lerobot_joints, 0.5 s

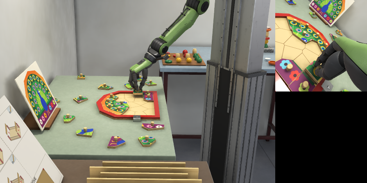R joints -38 19 92 -12 26, 226 -281 830, 8 3 -100, 99 -13 8, 4, tips 15 35 124, 25 54 126, 6 54 125, -10 42 58. Torso joints 935. Base. Camera 1069 1148 1404, -48 -81 -34, -86 50 1
{"j1.pos": -38.3, "j2.pos": 18.9, "j3.pos": 91.5, "j4.pos": -12.4, "j5.pos": 25.7, "grip.pos": 4, "thumb_x.pos": 15.4, "thumb_y.pos": 35.3, "thumb_z.pos": 124.2, "index_x.pos": 24.7, "index_y.pos": 53.7, "index_z.pos": 126.4, "middle_x.pos": 6.4, "middle_y.pos": 54.4, "middle_z.pos": 124.7, "ring_x.pos": -9.9, "ring_y.pos": 42.4, "ring_z.pos": 57.6, "t1.pos": 935.5, "forward.pos": 0.0, "left.pos": 0.0, "turn_left.pos": 0.0}

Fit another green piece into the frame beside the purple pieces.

{"j1.pos": -38.2, "j2.pos": 18.6, "j3.pos": 87.9, "j4.pos": -4.4, "j5.pos": 22.8, "grip.pos": 0, "thumb_x.pos": 16.2, "thumb_y.pos": 42.4, "thumb_z.pos": 122.2, "index_x.pos": 22.7, "index_y.pos": 48.6, "index_z.pos": 124.5, "middle_x.pos": 6.3, "middle_y.pos": 51.7, "middle_z.pos": 123.4, "ring_x.pos": -9.9, "ring_y.pos": 42.4, "ring_z.pos": 57.5, "t1.pos": 935.5, "forward.pos": 0.0, "left.pos": 0.0, "turn_left.pos": 0.0}
